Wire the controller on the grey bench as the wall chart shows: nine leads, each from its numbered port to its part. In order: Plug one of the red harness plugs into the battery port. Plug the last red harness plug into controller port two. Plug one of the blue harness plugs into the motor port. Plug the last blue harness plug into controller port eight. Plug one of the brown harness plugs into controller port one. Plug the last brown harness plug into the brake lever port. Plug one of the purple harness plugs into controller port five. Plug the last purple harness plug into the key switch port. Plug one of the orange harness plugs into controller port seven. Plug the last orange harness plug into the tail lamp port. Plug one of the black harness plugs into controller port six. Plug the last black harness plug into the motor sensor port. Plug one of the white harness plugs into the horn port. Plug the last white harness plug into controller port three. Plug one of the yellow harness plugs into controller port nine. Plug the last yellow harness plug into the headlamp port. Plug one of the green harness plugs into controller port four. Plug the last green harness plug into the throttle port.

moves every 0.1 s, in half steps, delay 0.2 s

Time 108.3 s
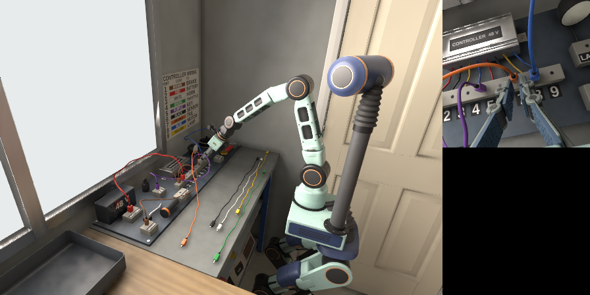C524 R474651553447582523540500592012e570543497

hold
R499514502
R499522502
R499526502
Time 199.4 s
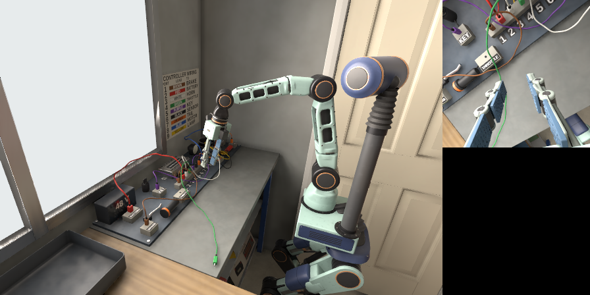C524 R484623485484599499576513564040e582541482

R518516383458528473500
R516520382457528475500
R516526387457528478500e474510513
R517530388456528479500
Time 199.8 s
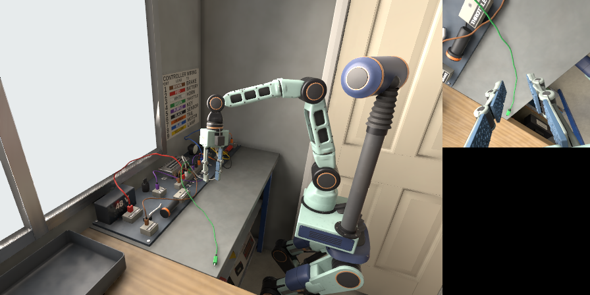C524 R487627460499596471589513543040e574543483

R515536391458530480500
R514542393457530482500
R513550394455530484500
R511560400459532486500
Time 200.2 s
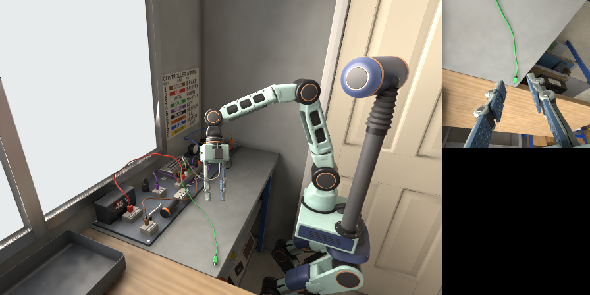C524 R491635436503582443598509518040e570545485

R508566411462530488500
R505570426468528490500
R502564445476522493500
R500554461485516497500
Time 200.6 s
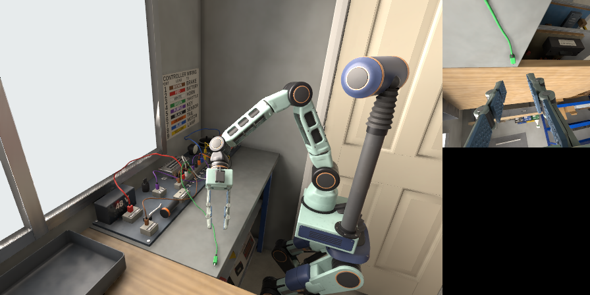C524 R492646418496565424600503498040e565548487

R498534482493510500500
hold
R500504500
R500500500500500500500
